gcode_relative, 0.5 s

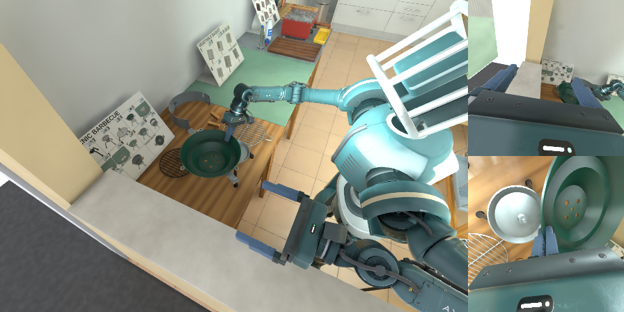R 552 -139 218, 23 38 -89, 46 77 45, 3. L 395 319 530, 95 -30 -7, -30 -95 1, 110. Base. Camera 402 516 941, 12 -61 -78, -98 -19 0

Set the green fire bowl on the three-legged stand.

T1 G91 G1 X-28.4 Y-2.2 Z3.0 A0.6 B-0.1 C-12.7 S0.0
